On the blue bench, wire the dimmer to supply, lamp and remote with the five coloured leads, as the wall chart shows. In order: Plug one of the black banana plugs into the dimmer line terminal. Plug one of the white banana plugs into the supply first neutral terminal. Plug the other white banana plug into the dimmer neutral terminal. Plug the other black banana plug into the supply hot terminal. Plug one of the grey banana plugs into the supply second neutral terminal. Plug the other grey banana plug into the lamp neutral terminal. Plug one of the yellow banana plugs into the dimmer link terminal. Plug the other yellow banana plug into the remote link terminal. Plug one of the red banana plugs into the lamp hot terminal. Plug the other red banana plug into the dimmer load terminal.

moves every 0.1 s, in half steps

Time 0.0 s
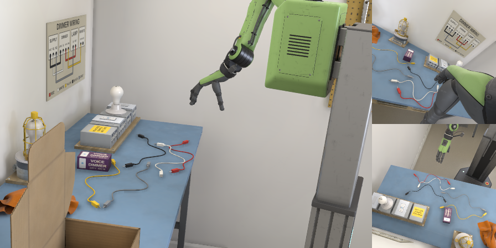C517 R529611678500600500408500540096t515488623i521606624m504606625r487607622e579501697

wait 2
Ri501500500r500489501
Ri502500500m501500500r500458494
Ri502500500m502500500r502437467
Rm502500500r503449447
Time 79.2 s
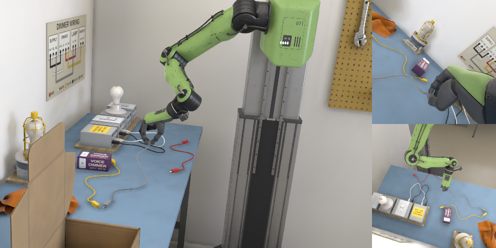C517 R479648669485598516402484507007t515535624i524557625m506557625r490543556e495580728

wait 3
R499500502
R499500502500500500500
hold
R500500500
hold
R501500498 B500500498
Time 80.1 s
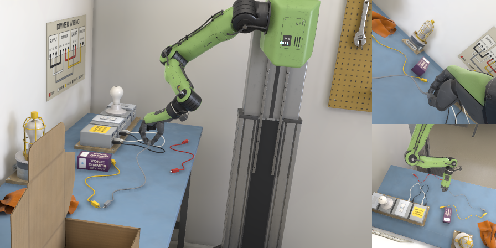C517 R479648669485598516402484507007t515535624i524557625m506557625r490543556e495580728

B501500491
B503500477
R499500502 B506500461
B508500447
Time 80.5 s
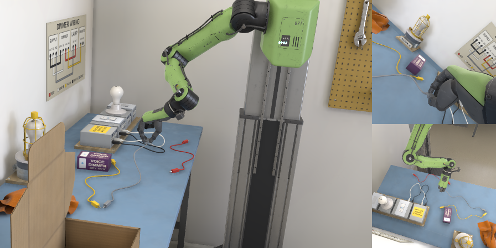C517 R476648676486598517402484514007t515535624i524557625m506557625r490543556e496580733

R499500502 B509500437
B509499432
B510499431
B509499435
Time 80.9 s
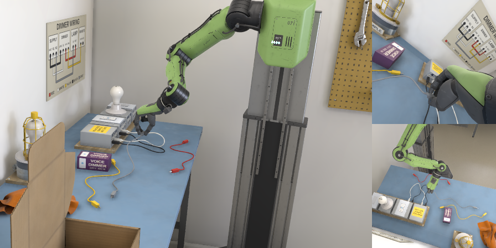C517 R470648698490598519407484533007t515535624i524557625m506557625r490543556e501580750

B508500442
B507500453
B505500467
B502500483
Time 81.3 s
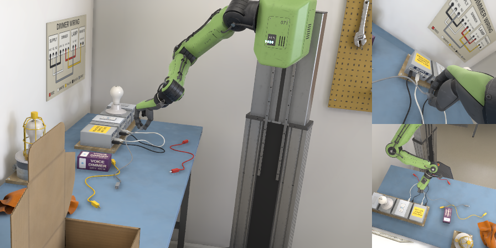C517 R469648714493598521413484546007t515535624i524557625m506557625r490543556e507580761

R501498498
R501498498
hold
hold
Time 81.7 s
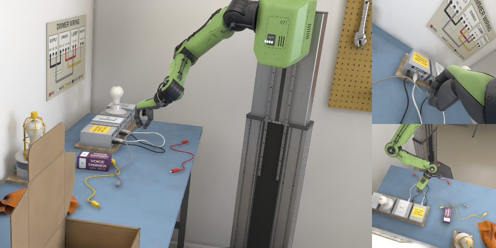C517 R469648715493598521413484547007t515535624i524557625m506557625r490543556e507580762

hold
R498500499500498500500
R490502492496492500500
R477506482491482501500
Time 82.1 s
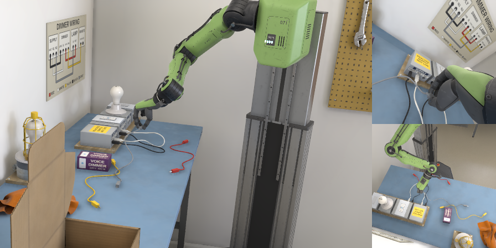C517 R468648714492598519412484545007t515535624i524557625m506557625r490543556e507579762

R462510467485468500500
R451512451478454500500
R456512440476444496500t502519493i498490496m499491496
R469510435477440493500t503522492i497488495m499489495
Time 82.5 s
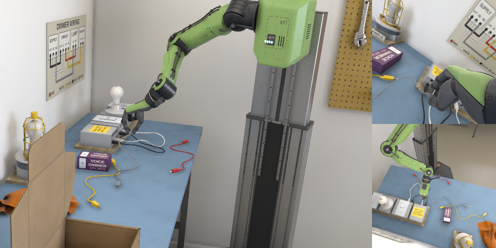C517 R458651702490600500401490511007t515535624i524557625m506557625r490543556e500570763

R486508435477438488500t503524490i497487494m499488494
R498506438478438486500
R509504443478438486500
R518504447478438486500i498487495
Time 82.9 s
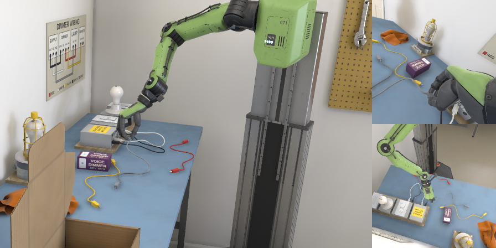C517 R458652688504598482406498466006t515535624i523556625m505556625r490543556e492560762

R523502455477438488500
R528498464476438490500
R527494477473440493500
R523490488468442498500
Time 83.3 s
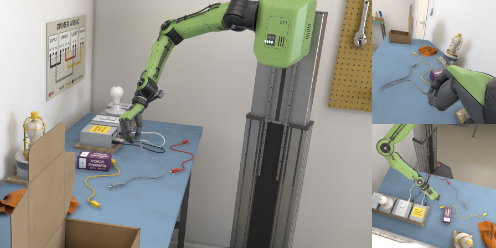C517 R464652681521593470431493428006t515535624i524557625m505556625r490543556e491558761

R513488501465444507500
R502488516460450513500
R491490533456458523500
R484494549453466530500
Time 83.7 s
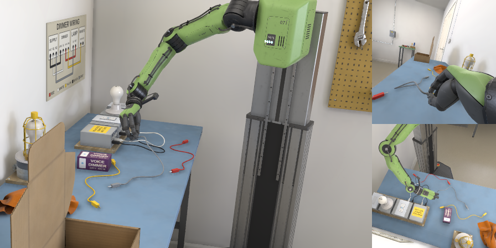C517 R463649686522584451462461416006t515535624i524557625m505556625r490543556e495565762

R479502569454476537500
R482508584457486540500
R493516588461496542500
R508522590464504539500
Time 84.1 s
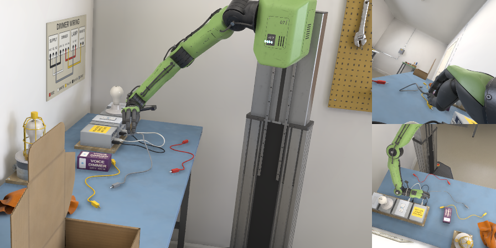C517 R460651703503570428486429431006t515535624i524557625m505556625r490543556e504580758

R526522587469510537500
R545520580475512535500
R548514557482512527500
R539506532489508517500
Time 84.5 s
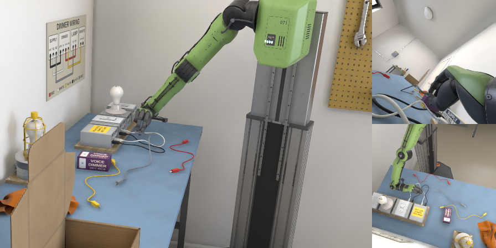C517 R468655718482555419499417444006t515535624i524557625m505556625r490543556e510593747

R522502514494504508500
Rt501519493i498489496m501491496
Rt501516495i498491497m501493497
Ri498491496
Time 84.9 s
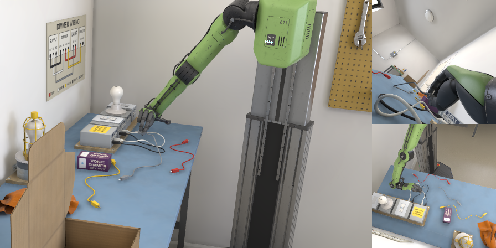C517 R470655719479553418501416446007t515535624i524556625m507557625r490543556e511595745

hold
Rt501517494
hold
hold
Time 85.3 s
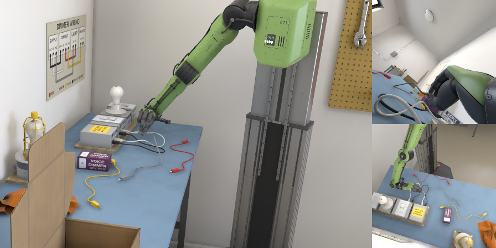C517 R469655719480553418501416445007t514535624i523556625m507557625r490543556e511595745

R496496490496500498500
R491492479494498498500
R488490471493498497500
R489490474493500497500
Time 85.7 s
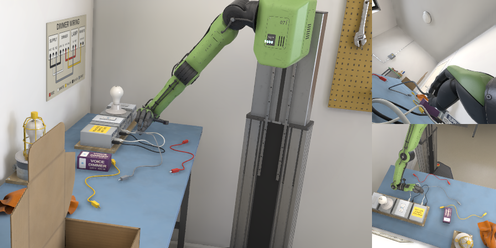C517 R467653714481550415500414449007t514535624i523556625m507557625r490543556e510595743

R494494484
hold
hold
hold
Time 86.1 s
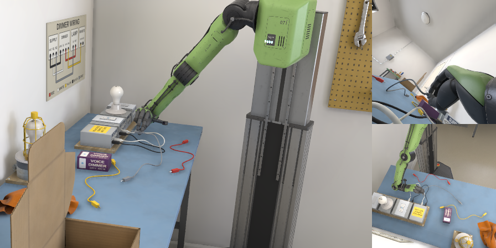C517 R467653713481549415499413450007t514535624i523556625m507557625r490543556e509596742

R500500500500500500500t503517494i499492497m499492496
hold
R494502504504502500500
R486506512508504497500
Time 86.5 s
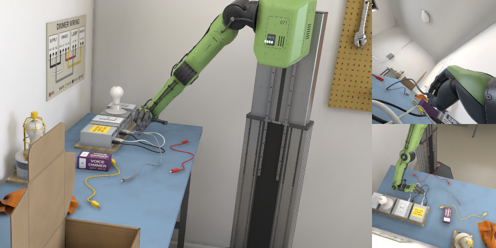C517 R466653713481551416498414449007t515534624i524556625m506557625r490543556e509595742

R474510520515508495500
R464518524523510497500
R458528522528510495500
R459534515532512496500
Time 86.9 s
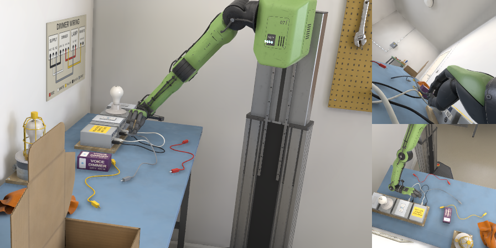C517 R458658718478566428491425435007t515534624i524556625m506557625r490543556e508593746

R466530508527508498500t502520493i498491497m499491496
R475520503520504498500t503523491i497490496m499490495
R478510500516502498500t503525489i497488495m499488494
R480502500513500499500t502518494i498491497m500492496
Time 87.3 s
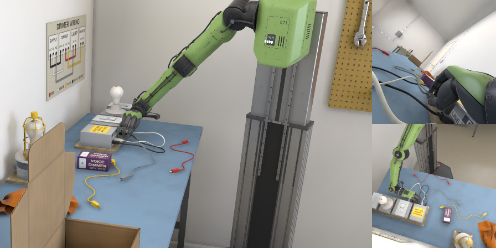C517 R453662719477576439488436425006t515535624i523557625m506557625r490543556e507589751

R482498501511500500500t502516494
R485498500509500499500
R489500500507500499500t502517494
R491500501504500500500
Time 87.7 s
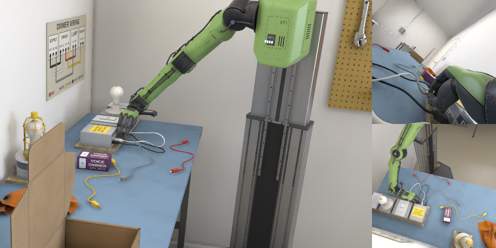C517 R450662720477580444487441421007t515535624i524557625m507557625r490543556e506586754

hold
R497500501t502519493i498490496m499490495
R497500501500500500500t502522491i498489495m499489494
Rt503524490i497487495m499487494
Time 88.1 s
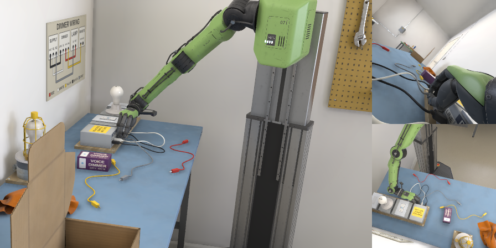C517 R449662720477580444487441420007t515535624i524556625m507557625r490543556e505585754

Ri497488495
R497500501502500501500
R496500500504500500500m498487493
R491500501504500500500
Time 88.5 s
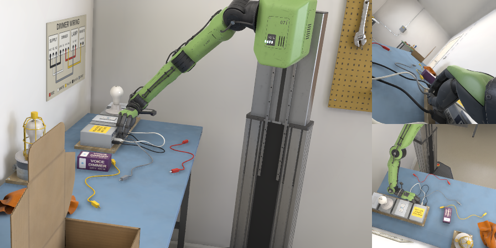C517 R449662720478581446487443419006t515535624i524556625m506557625r490543556e505585755

R488500502506502500500
R487500501509502499500
R486500503509500499500
R483500504509502499500
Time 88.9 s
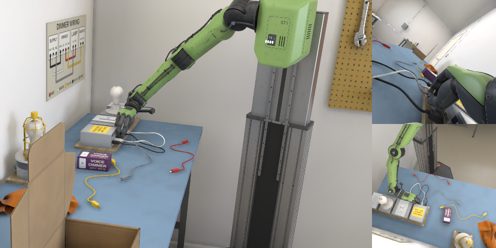C517 R447662720478584450487447416006t516536624i524557625m506557625r490543556e504582756

R481502503509502499500
R484500502509502499500
R483500504508502501500t500523490
R483500504
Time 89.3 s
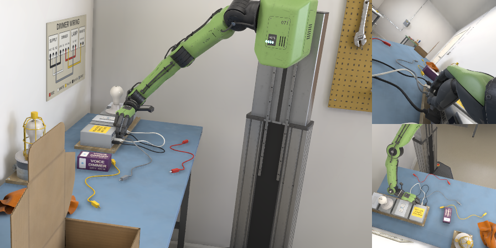C517 R446662720478586455486451414006t518535624i524557625m506557625r490543556e503580758

R484502502504502502500t500524490m500488494
R486502503
hold
hold
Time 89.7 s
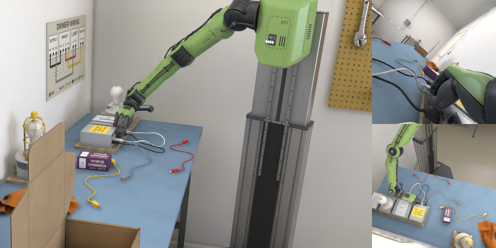C517 R446662720478587455486452414006t519535624i524557625m508557625r490543556e503580758

R490502502497502501500
R497502503493502501500
R501502503491500501500
R503500503491500501500
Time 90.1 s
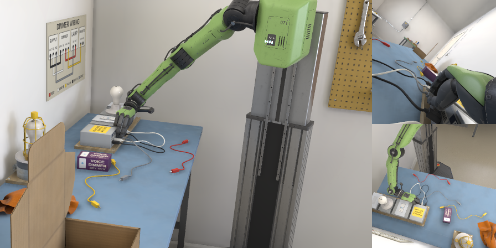C517 R446662720478584451487447416006t518536624i523557625m507557625r490543556e504581757

hold
R502500501
hold
Rt501524490i498488495
Rt500516494i499492497m498492496
Rt500507498i499496499m499496499
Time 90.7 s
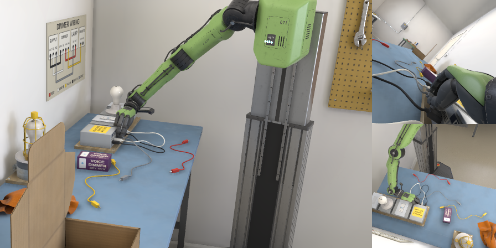C517 R446662720477583450487446417007t518535624i524557625m507558625r490543556e504583756

R502498501t500499500i499500500m501500500
Rt500498500i500502500m501501500
R502498501t500498500i500503500m501503500
R502496501498498499500t500498500
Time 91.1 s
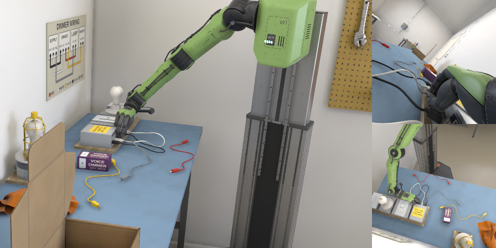C517 R447662720478583449487446417012t518533624i523560626m508560626r490543556e504582756

hold
R503490499498496499500i500502500m500502500r500500501
R507480499497492497500t499500500m499502500r500498505
R529466497493480491500t498497500i500504500m499504500r500499505
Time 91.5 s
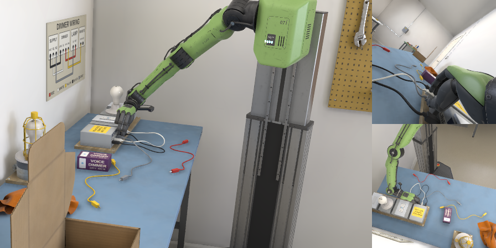C517 R448659720482582446490444418016t517531624i523562626m507562626r490542558e504581757

R559452494488468486500i500504500r500499505
R577448491490466472500r500499505
R582448485494470456500t499499500r500499505
R571454482505480446500
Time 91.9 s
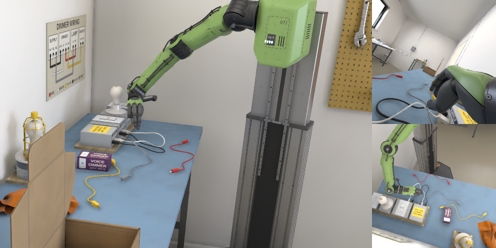C517 R466648717515579441494441419022t516529624i523565626m507565626r490540565e502572764

R550462480519490441500
R517478479531504446500r500500501
R484494480539518454500
R461508484539530464500
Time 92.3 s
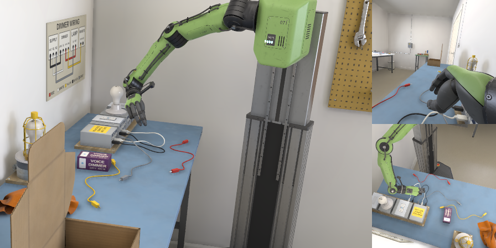C517 R468645714543579458469469410022t515528624i523565626m507565626r490540566e495560765

R447516486534536475500
R454516491525532487500
R469512496516522494500
R484506497508512497500
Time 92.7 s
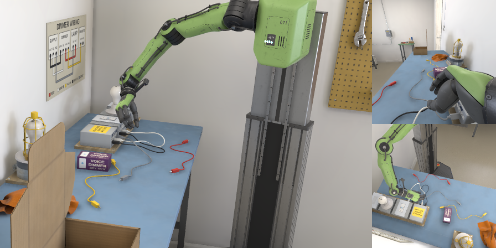C517 R460648712544582462449487415022t515528624i523565626m507565626r490540566e492557763

hold
hold
hold
B501500506
B503500519
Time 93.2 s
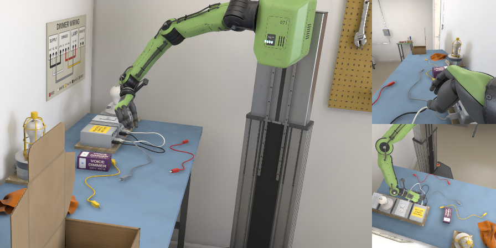C517 R459648712544582462449488415022t515528624i523565626m507565626r490540566e492557763

B506500536
R500500494 B508500552
B510501562
B511501567
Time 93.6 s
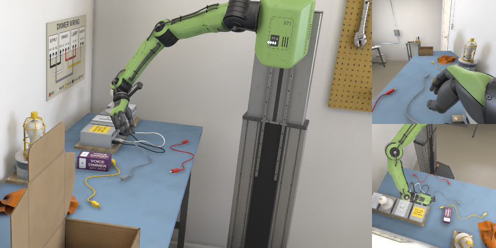C517 R459648688549582469462488408022t515528624i523565626m507565626r490540566e484557744

R501498498 B511501566
B510501561
B509500551
R501500503 B506500537
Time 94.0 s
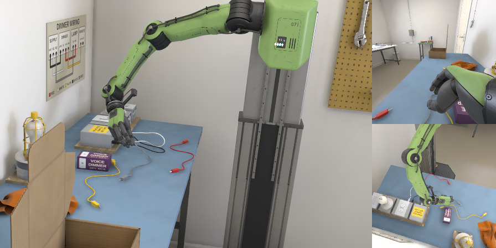C517 R463648658554582478479488403022t515528624i523565626m507565626r490540566e477557718

B503500521
R500500506
hold
R498500504
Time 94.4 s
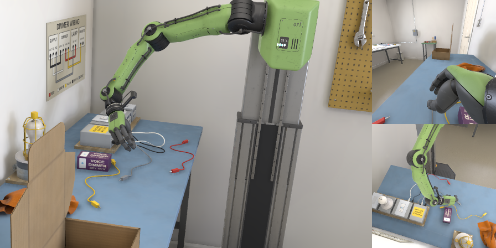C517 R465648653554582480483488402022t515528624i523565626m507565626r490540566e477557713

hold
hold
hold
hold
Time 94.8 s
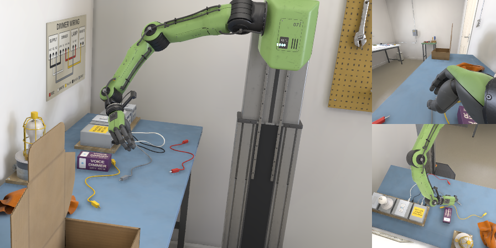C517 R464648653554582480483488402022t515528624i523565626m507565626r490540566e477557713

R499502497504504500500
R496506490512510498500
R493512480521520496500
R492516473530532495500
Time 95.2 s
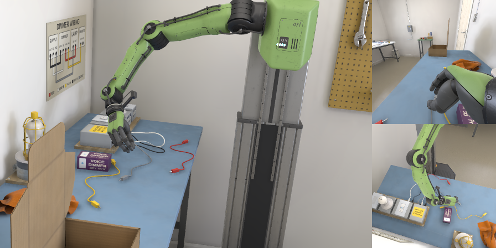C517 R464649651554582483475496403022t515528624i523565626m507565626r490540566e476556712

R491518464534542497500
R492520462535550499500
R494520463532556507500
R499518467525560513500
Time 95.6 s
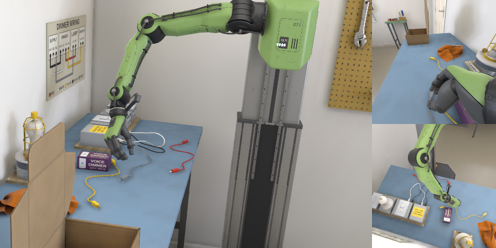C517 R462654644549586485442519421022t515528624i523565626m507565626r490540566e472549707

R500512474516558518500
R501504483511556526500
R499496491507552531500
R500490500505548535500
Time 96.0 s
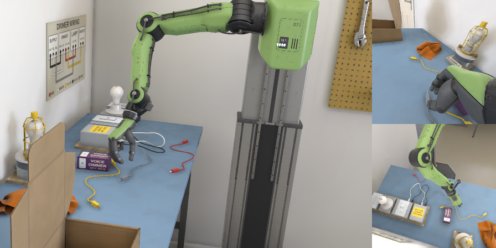C517 R461655639526594477412513454022t515528624i523565626m507565626r490540566e472549706

R499488508507548535500
R500488511509550534500
R503496512513556527500
R505504513515560517500
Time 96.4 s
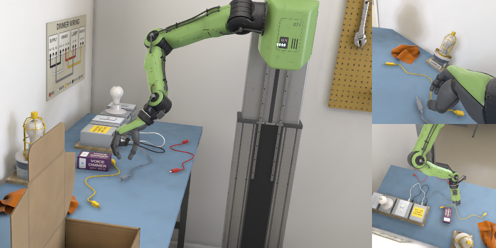C517 R460653641494598480401492491022t515528624i523565626m507565626r490540566e482567714

R508512508512564507500
R507518503508564501500
R512522498505558498500
R514520497503548497500
